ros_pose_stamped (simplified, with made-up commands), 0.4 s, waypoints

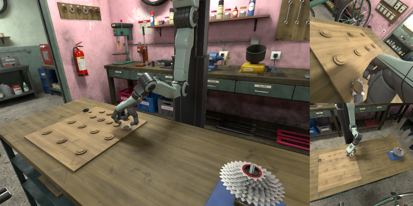R 494 -217 29, 0 -2 -100, 12 -99 2, 29, tips 22 23 130, 22 90 131, 8 52 90, -13 48 80. Base. Camera 1150 226 450, -86 -36 -37, -36 93 -5
pose: {position: {x: 0.4941, y: -0.2166, z: 0.0285}, orientation: {x: 0.998, y: 0.061, z: -0.003, w: 0.011}}
gripper: {position: 0.0294}
thumb: {thumb_x: 0.0216, thumb_y: 0.0226, thumb_z: 0.1297}
index: {index_x: 0.0217, index_y: 0.0897, index_z: 0.1311}
middle: {middle_x: 0.0083, middle_y: 0.0523, middle_z: 0.0899}
ring: {ring_x: -0.0133, ring_y: 0.0483, ring_z: 0.0796}
base: {forward: 0.0000, left: 0.0000, turn_left: 0.000}

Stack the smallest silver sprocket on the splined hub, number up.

pose: {position: {x: 0.4943, y: -0.2168, z: 0.0123}, orientation: {x: 0.998, y: 0.061, z: -0.002, w: 0.011}}
gripper: {position: 0.0296}
thumb: {thumb_x: 0.0213, thumb_y: 0.0220, thumb_z: 0.1302}
index: {index_x: 0.0213, index_y: 0.0902, index_z: 0.1312}
middle: {middle_x: 0.0083, middle_y: 0.0523, middle_z: 0.0900}
ring: {ring_x: -0.0133, ring_y: 0.0483, ring_z: 0.0797}
base: {forward: 0.0003, left: 0.0000, turn_left: 0.000}
